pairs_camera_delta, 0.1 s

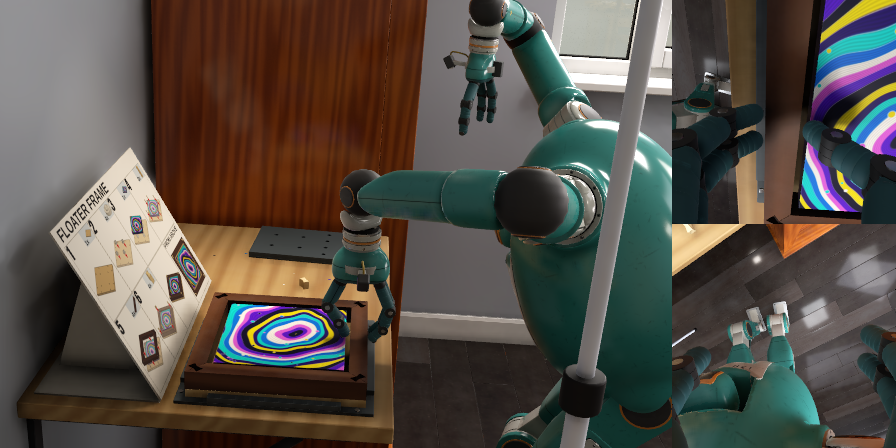R 293 -216 1839, -5 93 37, 49 -30 82, 113, tips 0 -65 145, 12 64 147, -12 65 146. L 37 171 1413, -2 93 36, -100 -3 2, 29, tips 0 23 144, 12 -23 146, -12 -24 147. Base. Camera 736, 5 -93 -36

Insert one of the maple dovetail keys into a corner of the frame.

R: position x=+0 y=+0 z=+0 grip=-1 thumb thumb_x=+0 thumb_y=+0 thumb_z=+0 index index_x=+0 index_y=-1 index_z=+0 middle middle_x=+0 middle_y=+0 middle_z=+0 | L: position x=+0 y=-1 z=+0 grip=+3 thumb thumb_x=+0 thumb_y=+2 thumb_z=+1 index index_x=+0 index_y=-1 index_z=+0 middle middle_x=+0 middle_y=-1 middle_z=+0 | base forward=+0 left=+0 turn_left=+0.0
